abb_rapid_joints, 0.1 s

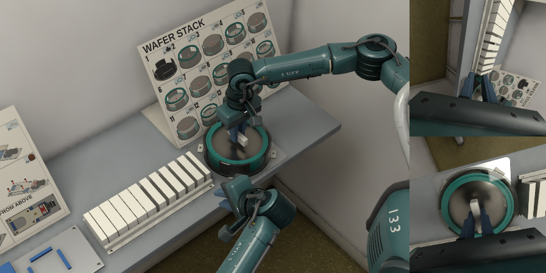R joints 90 27 -99 69 -87 81 -123, 569 -165 952, 1 0 -100, 25 97 1, 13. L joints 58 31 -73 126 21 -88 -23, 464 43 996, 73 -19 -66, 64 -17 75, 18. Torso joints 429. Base. Camera 83 564 1920, 42 -52 -74, -79 -61 -2
T_ROB_R: MoveAbsJ [90.2,26.8,-99.3,69.4,-86.9,80.9,-123.4], vmax, fine, tool0;
T_ROB_R: g_MoveTo 13.5;
T_ROB_L: MoveAbsJ [57.7,31.0,-72.7,126.3,21.1,-88.1,-22.6], vmax, fine, tool0;
T_ROB_L: g_MoveTo 18.0;
Set_torso [429.2];
Set_base [0.0,0.0,0.0];

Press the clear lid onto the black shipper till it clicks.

T_ROB_R: MoveAbsJ [90.3,27.0,-99.2,69.7,-86.7,81.0,-123.5], vmax, fine, tool0;
T_ROB_R: g_MoveTo 0.0;
T_ROB_L: MoveAbsJ [57.8,31.0,-72.5,126.3,21.3,-88.2,-22.6], vmax, fine, tool0;
Set_base [0.1,0.0,0.0];
